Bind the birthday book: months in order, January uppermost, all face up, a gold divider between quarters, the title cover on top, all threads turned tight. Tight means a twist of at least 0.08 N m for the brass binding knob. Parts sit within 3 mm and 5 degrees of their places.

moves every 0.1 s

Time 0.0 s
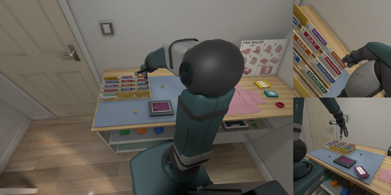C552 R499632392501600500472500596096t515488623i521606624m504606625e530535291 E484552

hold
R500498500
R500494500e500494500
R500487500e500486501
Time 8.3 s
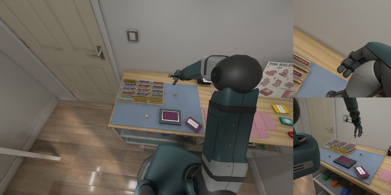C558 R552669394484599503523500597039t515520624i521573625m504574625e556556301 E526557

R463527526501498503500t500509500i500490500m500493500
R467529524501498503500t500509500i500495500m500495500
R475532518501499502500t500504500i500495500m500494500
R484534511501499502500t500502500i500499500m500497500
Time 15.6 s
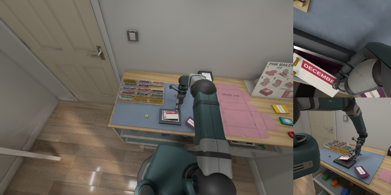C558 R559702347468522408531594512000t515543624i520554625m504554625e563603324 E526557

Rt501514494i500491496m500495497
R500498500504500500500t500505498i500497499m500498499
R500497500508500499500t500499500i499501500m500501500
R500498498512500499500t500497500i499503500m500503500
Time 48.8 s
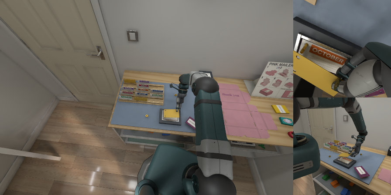C558 R559696345471520407528595511000t516540624i521551625m505552625e563598323 E526557

R501504501
R500504500
R500505499
R501506500
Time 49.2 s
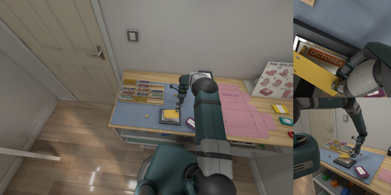C558 R559699345471520407528595512000t516540624i521551625m505552625e563600323 E526557

R501506501
R501506499500500500500
R500506498
R499508499
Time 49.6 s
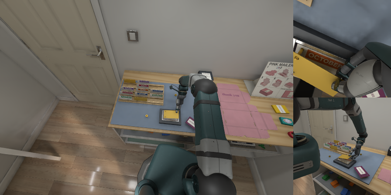C558 R559701345470520407528595512000t516540624i521551625m505552625e564602324 E526557

R499510501
hold
R500502500
hold
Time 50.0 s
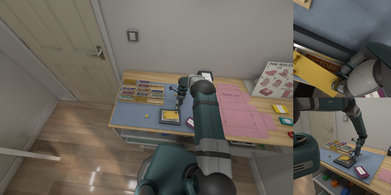C558 R559704345470520407528595512000t516540624i521551625m505551625e563604324 E526557

hold
R500499499504500500500t502513495i499493497m500495498
R500498499508500499500t501504498i500497499m500498499
R501498498512500499500t500499500i500501500m500501500
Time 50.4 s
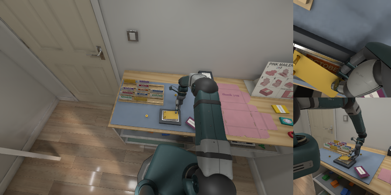C558 R559704345471528409529594520000t516539624i521552625m504551625e563600323 E526557

R501499497515500499500t500497500i500503500m500503500
R501500496515500499500t500495500i500505500m500505500
R503500496513501498500t499493501i500509500m500509500
R507499497510502499500t499495500i500507500m500507500
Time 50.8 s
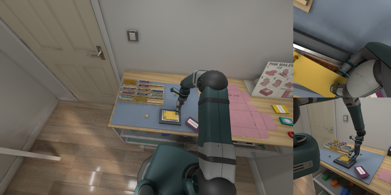C558 R560704344471547417531587538010t516533624i521558625m504557625e564586319 E526557

R511499497506503499500t499498500
R515500497504504499500m500504501
R518498499504505499500t500501500
R516490503508504499500m499500500
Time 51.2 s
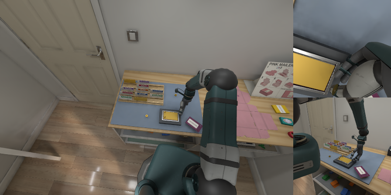C558 R567704343466554423534583543014t515533624i521561625m504562625e568581317 E526557

R512483507512503498500t500499501i500501501m500501500
R504477514515501497500
R496474519516498497500t500499500i500501500
R485479525514495497500
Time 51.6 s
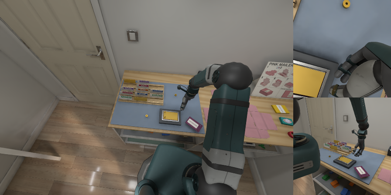C558 R567694351469571437537570561016t515532624i521562626m504562625e568569310 E526557

R475487530512493498500
R468490534511492498500
R465489537512492499500
R465489537513492499500
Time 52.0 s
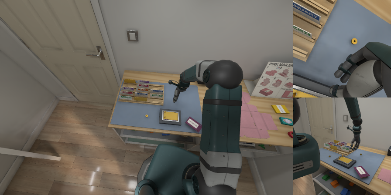C558 R554690367478582447530557576016t515532624i521562625m504562625e559566309 E526557

R465490537514492500500
R464492537513493500500
R464495538513494501500
R464498538514494501500
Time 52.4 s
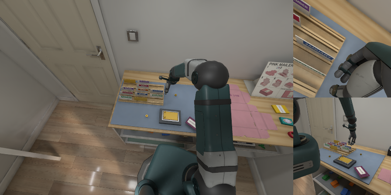C558 R538687384482591463521541589016t515532624i521562625m504563625e551568311 E526557

R464501537514494501500
R464504537514495502500
R464506538514495502500
R465509537513495502500
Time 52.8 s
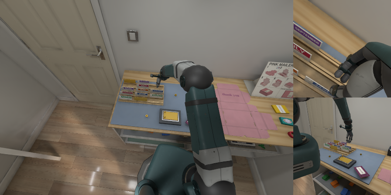C558 R522689401482596480512522597016t515532624i521562625m504563625e544576314 E526557

R465511536513496502500
R467512535513496503500
R469512534513496503500
R475510527510497503500
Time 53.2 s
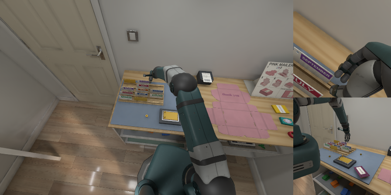C558 R508694417480598496505505600016t515532624i521562625m504563625e537589319 E526557

R482507519507498502500
R491503510
R497501503502500501500
hold
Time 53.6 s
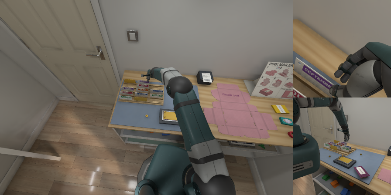C558 R504695421478598501504500600016t515532624i521562625m504563625e535595320 E526557

hold
R501510500
R501520499
R501519499501500500500
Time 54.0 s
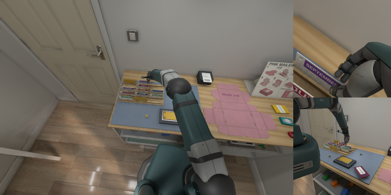C558 R504700420478598501504500600016t515532624i521562625m504563625e535598321 E526557

R501512500
R501506500
hold
hold
Rt500504500i500495500m500495500
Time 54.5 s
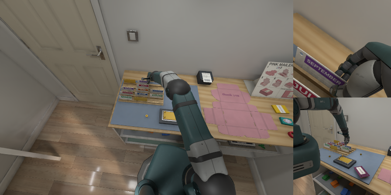C558 R504703421478598502504499600016t515532624i521562625m504563625e535600321 E526557

hold
Rt500504500i500495500m500495500
Rt500504500i500495500m500494500
Rt500504500i500495500m500495500
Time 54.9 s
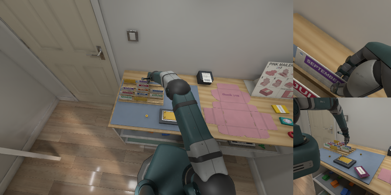C558 R504703421478598502504499600006t515536624i521557625m504557626e535600321 E526557

Ri500495500m500494500
Rt500504500i500495500
Rt500504500i500499499
Rt501506498i499495498m500498498
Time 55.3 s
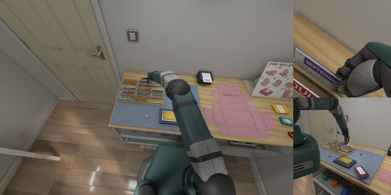C558 R504703421478598502504499600000t515539625i522553626m504552626e535600321 E526557

R500500499t501513495i499491496m500495497
R500498499t502519492i499487494m500493496
R500490500t502517492
R500481500t502518492i498486494m500493496
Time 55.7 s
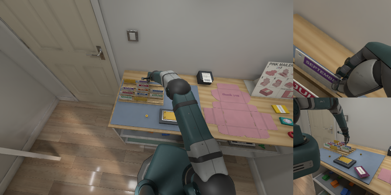C558 R504701421478598502504499600000t516540624i522552625m504552625e535599321 E526557

R500471499i498487495m501493497
R501464498499500500500i498488495
R505462492496501499500t502518493
R511466484491501498500
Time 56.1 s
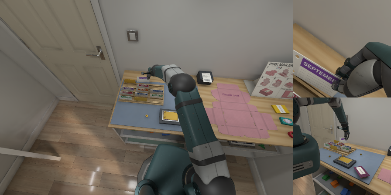C558 R505687419478598500505501600000t515540624i522551625m505552626e536587318 E526557

R518480476487502497500
R523494470484503497500
R525500468482503496500
R525501467481502496500
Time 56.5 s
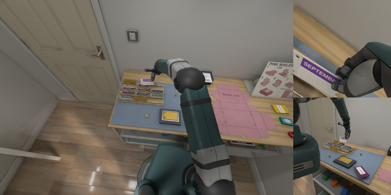C558 R515681406483596479509523597000t515540624i522551625m505552626e540578315 E526557

R525502466481503496500
R526502467481503497500
R526502467481503497500
R525502467481503497500
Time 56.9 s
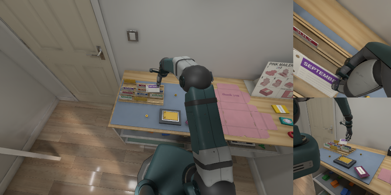C558 R526682391486588454515548587000t515540624i522551625m505552626e544576314 E526557

R525502467482504498500
R526502467482504498500
R526503467481504498500
R525503467481504499500
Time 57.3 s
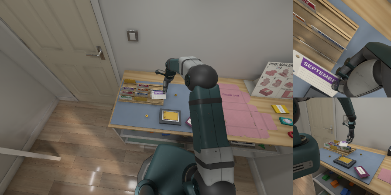C558 R537682375485573433522568570000t515540624i522551625m505552626e548576315 E526557

R525503467482504499500
R525503466482505499500
R524504466482505500500
R524504467482505500500
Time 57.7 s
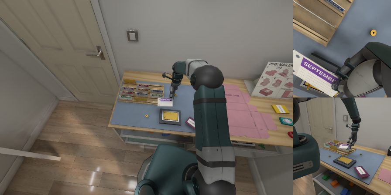C558 R548683360480553418527584547000t515540624i522551625m505552626e554578316 E526557

R524504468482506500500
R522506470482506501500
R516516477484504501500
R510525485486503501500
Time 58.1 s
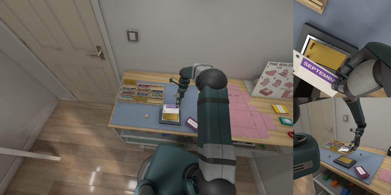C558 R557685347472530409529593522000t515540624i522551625m505552626e561585319 E526557

R504527492489502501500
R501522497493500501500
R500513499
hold
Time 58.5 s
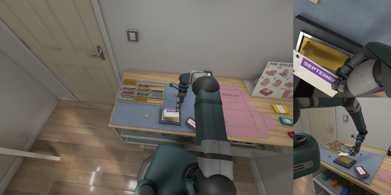C558 R559694345471519406528596511000t515540624i522551625m505552626e563597323 E526557

hold
hold
R500503501501499500500
R501506502502499501500
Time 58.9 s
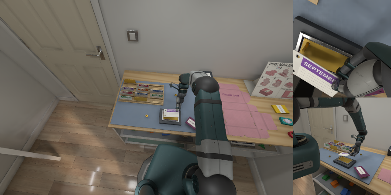C558 R559695345471520406527596512000t515540624i522551625m505552626e563597323 E526557

R502506502503498501500
R502505502503498502500
R501504501
R501504500
